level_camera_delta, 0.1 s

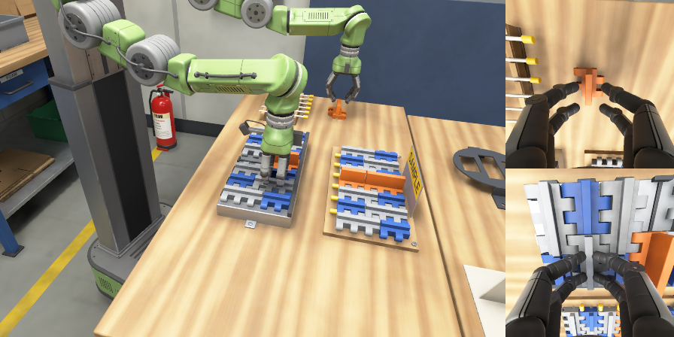R 68 515 687, -1 100 -1, 24 1 97, 7, tips 19 -12 145, 18 11 145, -18 12 145, -18 -11 145. L 325 511 1168, -1 100 0, 98 1 -21, 32, tips 19 24 147, 18 -24 146, -18 -23 146, -18 24 146. Base. Camera 1434, 2 58 82, 100 -3 0

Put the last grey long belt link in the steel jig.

R500505500500500500493t500508497i500488494m500487495r500513495 L500500500500500500499t500499500i500500500m500501500r500500500 B500500500
